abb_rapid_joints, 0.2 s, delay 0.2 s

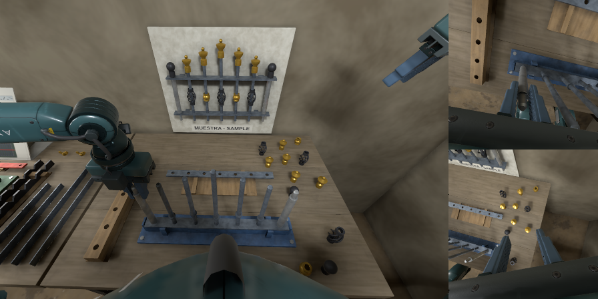R joints 130 68 -104 91 -74 88 0, 491 -377 419, 38 18 -91, 42 -91 0, 44. L joints 110 56 -113 129 -85 79 68, 350 209 193, 0 0 -100, -3 -100 0, 18. Torso joints 430. Base. Head 0 43. Camera 112 0 563, 73 0 -69, 0 -100 0
T_ROB_R: MoveAbsJ [130.1,68.2,-104.0,91.4,-74.2,88.4,-0.2], vmax, fine, tool0;
T_ROB_R: g_MoveTo 43.9;
T_ROB_L: MoveAbsJ [109.7,56.3,-113.0,128.6,-85.4,78.6,68.1], vmax, fine, tool0;
T_ROB_L: g_MoveTo 18.5;
Set_torso [429.7];
Set_base [0.0,0.0,0.0];
Set_head [-0.1,43.3];

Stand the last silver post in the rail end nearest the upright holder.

T_ROB_R: MoveAbsJ [130.0,68.2,-104.0,91.3,-74.2,88.4,-0.2], vmax, fine, tool0;
T_ROB_R: g_MoveTo 57.9;
T_ROB_L: MoveAbsJ [109.6,56.3,-113.0,128.5,-85.5,78.6,68.1], vmax, fine, tool0;
T_ROB_L: g_MoveTo 33.5;
Set_base [-0.2,0.0,0.0];
